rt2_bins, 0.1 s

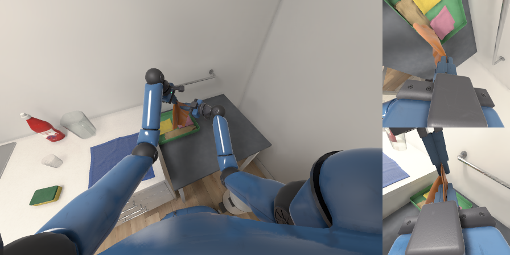R 673 -64 1071, 62 73 -27, 77 -51 38, 9. L 688 -20 1103, 32 -32 -89, 78 -44 44, 4. Base. Head -10 52. Camera 104 -13 1596, 60 -11 -79, -17 -98 0

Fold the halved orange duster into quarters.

0 129 126 128 125 130 133 229 128 127 128 124 130 132 255 128 128 128 128 128
